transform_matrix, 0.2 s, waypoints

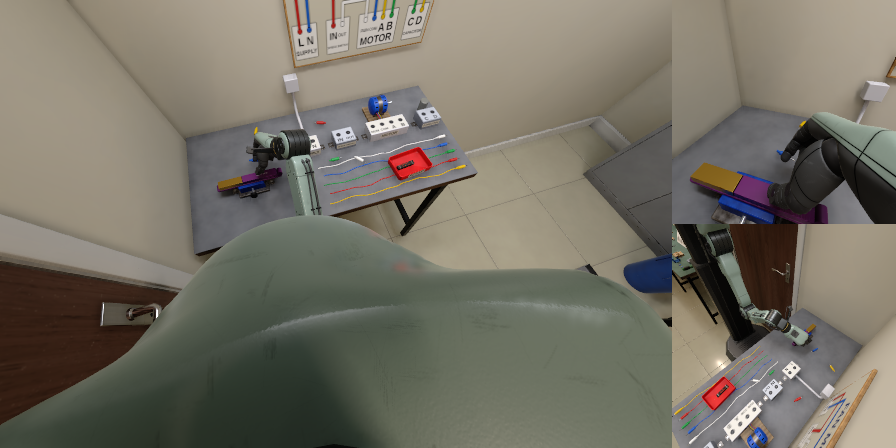R 641 114 877, 1 52 -85, 100 1 1, 24, tips 20 26 148, 20 86 150, 8 52 89, -14 49 80. Base. Camera 86 -16 1512, 38 -11 -92, -27 -96 0
matrix: -0.018 1.000 0.006 0.641 0.851 0.012 0.525 0.114 0.524 0.015 -0.851 0.877; gripper: 0.024; thumb: 0.020 0.026 0.148; index: 0.020 0.086 0.150; middle: 0.008 0.052 0.089; ring: -0.014 0.049 0.080
base: 0.000 0.000 0.000

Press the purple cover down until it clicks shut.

matrix: -0.018 1.000 0.007 0.641 0.851 0.012 0.524 0.114 0.524 0.016 -0.852 0.877; thumb: 0.020 0.026 0.149; middle: 0.008 0.053 0.089
